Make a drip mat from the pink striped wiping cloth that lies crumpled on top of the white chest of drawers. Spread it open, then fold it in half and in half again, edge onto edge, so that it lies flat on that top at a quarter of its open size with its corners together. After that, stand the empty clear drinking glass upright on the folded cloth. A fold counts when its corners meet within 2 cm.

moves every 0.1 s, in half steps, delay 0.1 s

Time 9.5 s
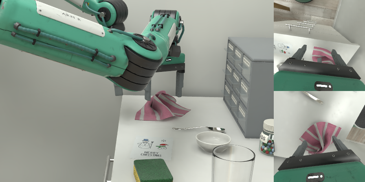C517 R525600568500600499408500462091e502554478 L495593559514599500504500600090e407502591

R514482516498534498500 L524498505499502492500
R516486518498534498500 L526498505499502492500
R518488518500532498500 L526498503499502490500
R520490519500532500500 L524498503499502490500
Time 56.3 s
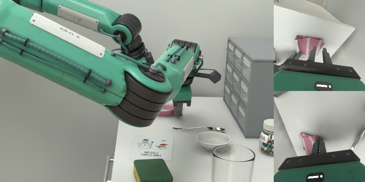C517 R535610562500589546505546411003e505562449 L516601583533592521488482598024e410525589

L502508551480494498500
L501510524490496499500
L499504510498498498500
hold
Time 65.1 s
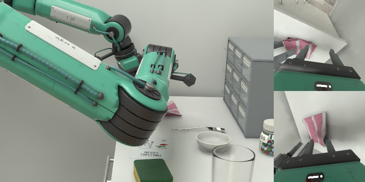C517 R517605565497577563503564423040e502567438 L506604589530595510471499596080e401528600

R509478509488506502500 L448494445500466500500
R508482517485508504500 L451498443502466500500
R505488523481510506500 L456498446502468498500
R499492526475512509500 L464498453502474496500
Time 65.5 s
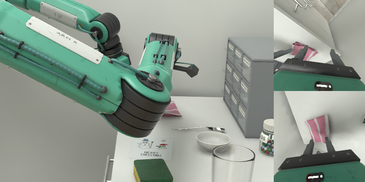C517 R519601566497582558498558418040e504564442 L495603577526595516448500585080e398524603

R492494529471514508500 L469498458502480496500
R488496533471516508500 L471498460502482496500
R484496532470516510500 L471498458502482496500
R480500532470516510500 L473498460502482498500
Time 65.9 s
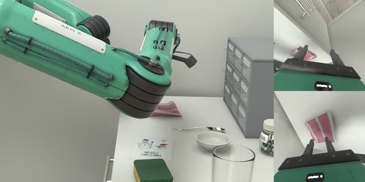C517 R518600572496591541486540409040e505560458 L489603567526594523434500575080e399522602

R474504533471516508500 L480498469502486498500
R468512534469516508500 L490498487
R462516533468514510500
R460520531470514510500 L496500501
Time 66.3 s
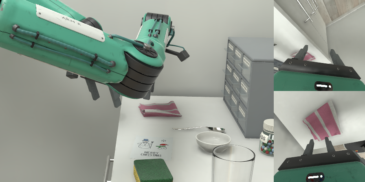C517 R513602579492598520473517405040e501556477 L485602561525593527427500569080e401522600

R469522522479512507500
R480526512490506503500
R492520503
R496510500
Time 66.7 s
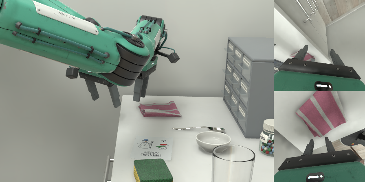C517 R507607584487599504465499406040e495555490 L485603562525593526427500569080e401522600

hold
R498498500 L498498500
hold
hold
hold
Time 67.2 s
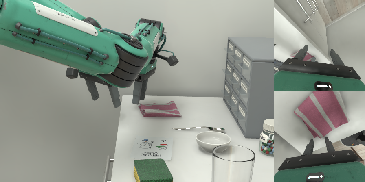C517 R506609585487599505465500406040e495556491 L485603562525593526427500569080e401522600

L498496498
hold
R498498498
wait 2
R500498498498500500490
R502498496494500501500
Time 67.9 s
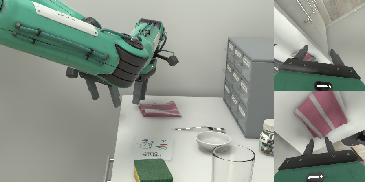C517 R507609584487599505465500406040e495556490 L485602561525593526427500569080e401522600

R505500495492500503500
R505504493492500503500
R503508494494500501500
R500508498
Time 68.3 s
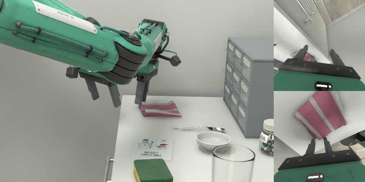C517 R508610583485599499465494406030e494555493 L485602561525593526427500569080e401522600

R498506500
R496504498
R498502498
hold
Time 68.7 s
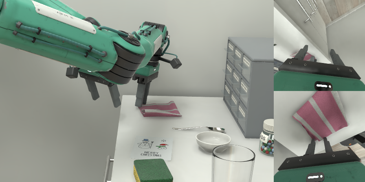C517 R508612583485599498465493406030e493555494 L485602561525593526427500569080e401522600

R498498500
hold
hold
R498500500
R496502500
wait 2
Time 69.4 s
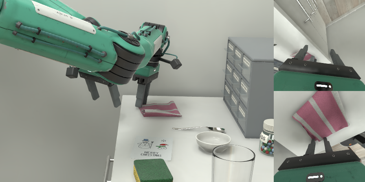C517 R508612583485599498465493406030e493555494 L485602561525593526427500569080e401522600

R498502498
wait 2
R496504498498500502490
R496506498498500502490
R496506498498500502490
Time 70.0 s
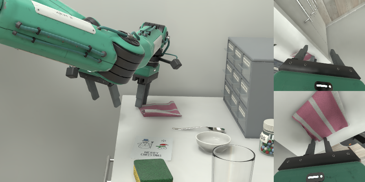C517 R508612583484599498465492406021e493555494 L485602561525593526427500569080e401522600

hold
R498506500498500500500
hold
R496506498500500500503
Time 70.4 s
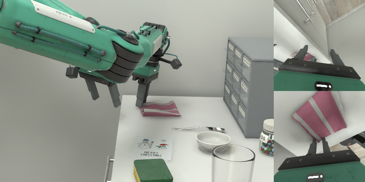C517 R508612583484599497465491407020e493555495 L485602561525593526427500569080e401522600

hold
hold
hold
L498498500500500500460
L498498500500500500460
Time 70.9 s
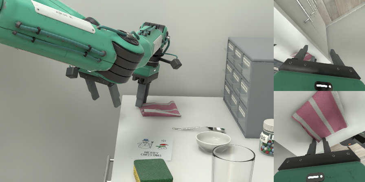C517 R508612583484599497465492407023e493555495 L485602561525593526427500569080e401522600

L498498500500500500460
L498498500500500500477
hold
hold
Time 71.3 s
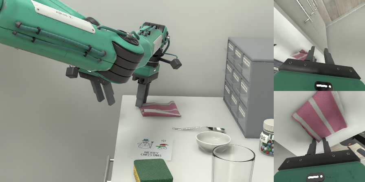C517 R508612583484599497465492407023e493555495 L485602561525593526427500569034e401522600

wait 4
R496508498498500502490
R496510498496500501500
hold
R498510498498500502500 L498500500
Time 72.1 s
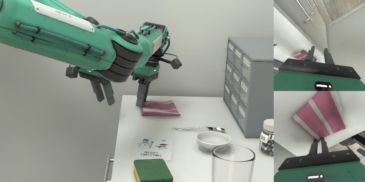C517 R508612583484599496465490407014e492555496 L485602561525593526427500569034e401522600

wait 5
R496510498
hold
hold
hold
hold
R498510498494500503500
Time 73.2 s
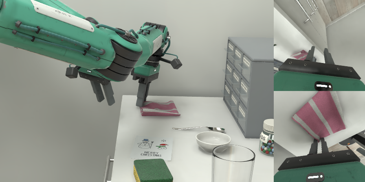C517 R508612583483598495465489407014e492554496 L485602561525593526427500569034e401522600

R498508498487500504500
R498506498483500504500
R498504498485500504500
R496504498489502505500
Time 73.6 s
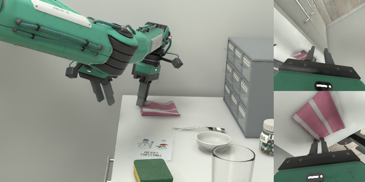C517 R508612583481597488466482408013e489552502 L485602561525593526427500569034e401522600

R497504496496500501500
hold
R497506496500500500500
hold
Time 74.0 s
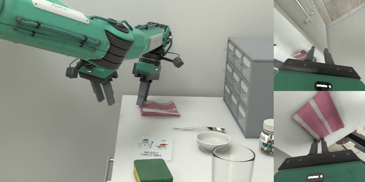C517 R508612584480597484466477409013e487550505 L485602561525593526427500569034e401522600

hold
R496498498
R494490499
R494476501
R492466501
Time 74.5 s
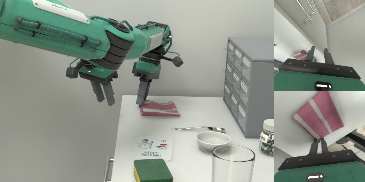C517 R508611584479596484466477409013e487550505 L485603561524593526427500569034e401522600

R492468501
R494480499
R496490500
hold
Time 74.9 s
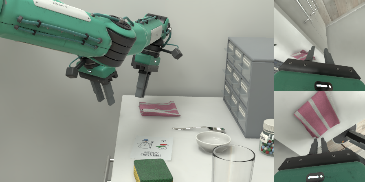C517 R507606584479596484466477409013e488548505 L485602561525593526427500569034e401522600

hold
R503494494506498499527e510496487 L498498498500500500490
R508492487514494498500
R515488478523490497500
R517486474529488496500
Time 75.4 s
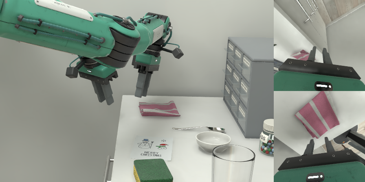C517 R508605583481597488468482407040e492549500 L485602561524593526427500569024e401522600

R520484472533488494500
R518484472533486494500
R518484472533486494500 L500498504
R518486472533486496500 L501498508498502500500
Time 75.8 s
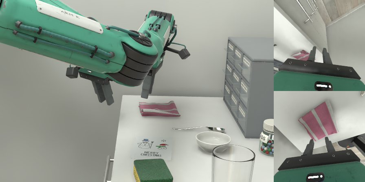C517 R513601577485598509476506403040e500554481 L485602561524593526427500569024e401522600

R514492471531488496500 L508498519498508502500
R511494473531488494500 L516496530498514502500
R509496473533486494500 L522496537498518502500
R507496473533486494500 L522496537498518504500
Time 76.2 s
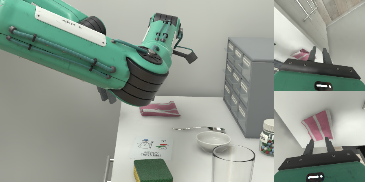C517 R517599571488594532486530406040e504559463 L487602565525594524431500573024e400522601

R505496472533488494500 L520496535498516504500
R503498474531488496500 L522494537498516502500
R499500476525490495500 L529494544498522502500
R495502479521492497500 L540496551498528502500
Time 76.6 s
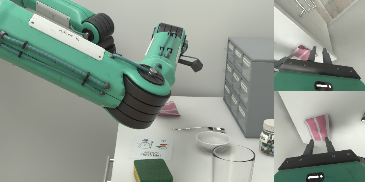C517 R519599565488584552497552415040e504564447 L492602573525595519441499581024e399522603

R490504485516492498500 L546498554498532502500
R489510489512494498500 L550498551498536500500
R491514493508498499500 L552508537499536496500
R492518497504498499500 L552518521499534490500
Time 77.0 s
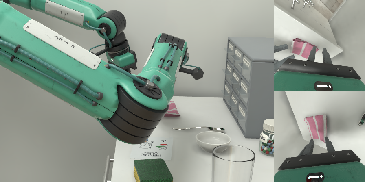C517 R518600562487578562503563422040e502567438 L502601584527596511462500592024e400525601

R494520501 L543524507498528488500
R496518501500500500500 L532526502499520490500
R498514502 L516526500501510494500
R498510500 L506522499500504498500
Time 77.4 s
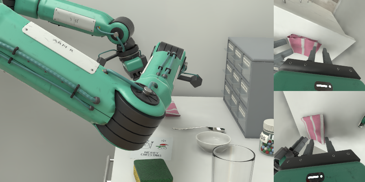C517 R517605562487576563504564423040e501569437 L512607587535594503482503598024e403533596

R496506500 L498516498
R496504500 L498510500
hold
L496500500
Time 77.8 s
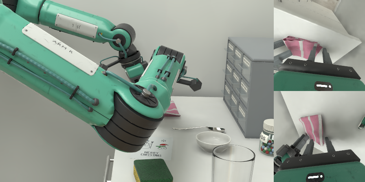C517 R517607562487576563503564423040e501570437 L514611587535594503484503599024e404535595

hold
hold
R500498504
R499498510
R498498516 L496502500
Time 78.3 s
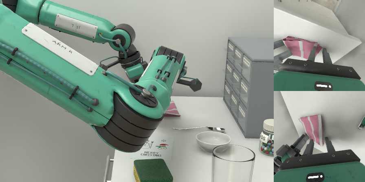C517 R517607562487576563503564423040e501570437 L513611587535593503484503599024e404535595

R496498520
R497498522 L496504500
R500498520
R498498516
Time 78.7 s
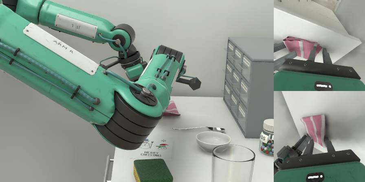C517 R517607566487576563503564423040e500570441 L513611587536593503484504599024e404536595

R497498512
hold
hold
R498498500
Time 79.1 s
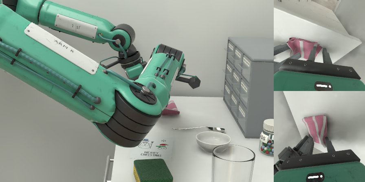C517 R517607568487576563503564423040e500570444 L513611587536593503484504599024e404536595

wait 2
R497498506502500500500
R499500510504500500500
R497500508
R498498504
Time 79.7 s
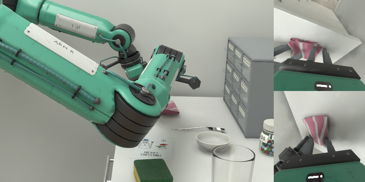C517 R517607569486575564503565424040e500571444 L513611587536593503484504599024e404536595

hold
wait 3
L496498501
L495490505
L486480512
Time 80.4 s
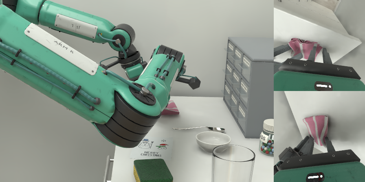C517 R517607570486575564503565424040e500571445 L513611587536593503484504599024e404535595

L476472517
L480478514
hold
hold
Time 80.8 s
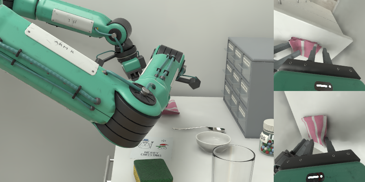C517 R517607570486575564503565424040e500571445 L510607590536593503483503599024e401533599

hold
L501502504503504494500
L507504511506508487500
L512508520510512481500
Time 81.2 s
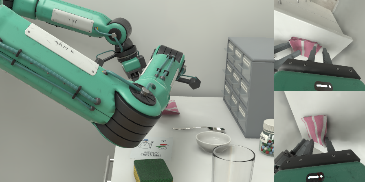C517 R517607570486575565503565424040e500571445 L511607590537593503485503599024e400533599

L513510524513514477500
L512508518510512481500
L506504513508508487500
L503500506505504493500
